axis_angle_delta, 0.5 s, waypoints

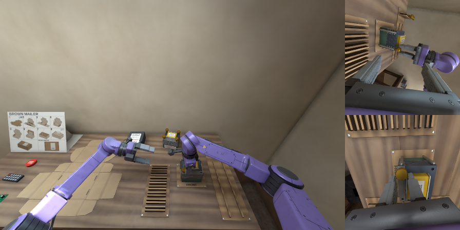R 492 -153 967, 0 0 -100, 100 -2 0, 27. L 552 40 1037, -16 -93 -34, -6 -34 94, 94. Base. Camera 139 -15 1565, 82 -13 -56, -16 -99 0

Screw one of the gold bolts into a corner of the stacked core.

right position: -0.6 2.8 0.0; rotation: -0.60 0.79 -0.15 0.4; gripper: 2.7
left position: 0.0 0.0 0.0; rotation: -0.84 0.08 -0.54 0.2; gripper: 9.4
base: 0.0 0.0 -0.1
